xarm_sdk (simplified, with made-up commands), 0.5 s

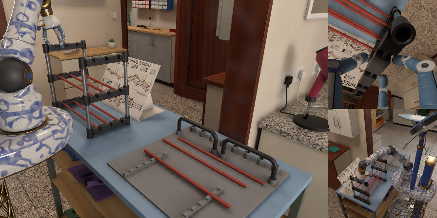R 380 467 1143, 23 -1 -97, 3 100 0, 48, tips 0 -38 146, 24 15 145, -24 16 145. Base. Camera -97 -881 1366, 61 68 -40, 75 -66 2
arm.set_servo_cartesian([380.2, 467.1, 1142.9, -179.8, 13.2, 178.6])
arm.set_gripper_position(286)
arm.move_thumb(0.0, -37.9, 146.4)
arm.move_index(24.4, 15.3, 144.7)
arm.move_middle(-24.1, 16.2, 144.8)
base.move(0.0, 0.0, 0.0)

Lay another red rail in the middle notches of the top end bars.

arm.set_servo_cartesian([378.7, 463.2, 1169.2, -180.2, 12.9, 177.5])
arm.set_gripper_position(303)
arm.move_thumb(0.0, -32.7, 146.9)
arm.move_index(26.7, 15.0, 146.5)
arm.move_middle(-27.5, 15.7, 147.1)
